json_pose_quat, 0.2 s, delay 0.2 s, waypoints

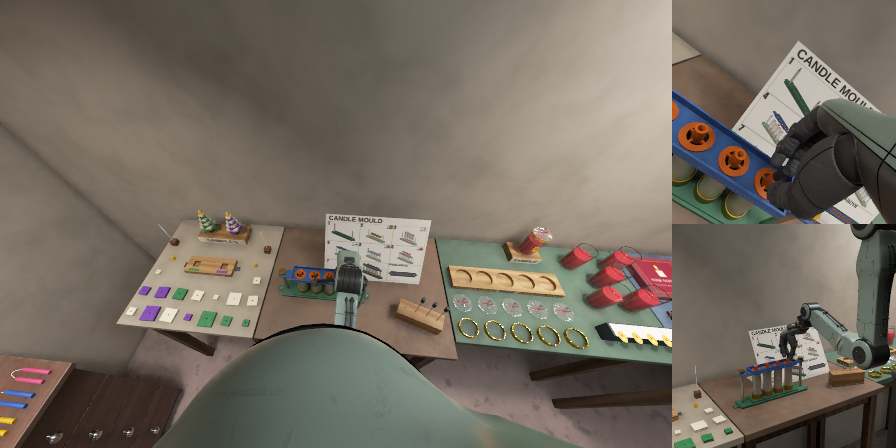R 509 -113 188, 4 -2 -100, 96 -26 5, 18, tips 19 38 149, 31 75 150, 8 75 150, -13 48 80. Base. Camera 105 -13 998, 62 -11 -78, -17 -99 0
{"arm": {"position": [0.509, -0.113, 0.188], "rotation": [0.022, 0.795, 0.606, 0.012], "gripper": 0.018, "thumb": [0.019, 0.038, 0.149], "index": [0.031, 0.075, 0.150], "middle": [0.008, 0.075, 0.150], "ring": [-0.013, 0.048, 0.080]}, "base": [0.000, 0.000, 0.000]}

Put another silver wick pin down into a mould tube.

{"arm": {"position": [0.509, -0.113, 0.218], "index": [0.031, 0.074, 0.150], "middle": [0.008, 0.074, 0.150]}, "base": [0.000, 0.000, -0.001]}
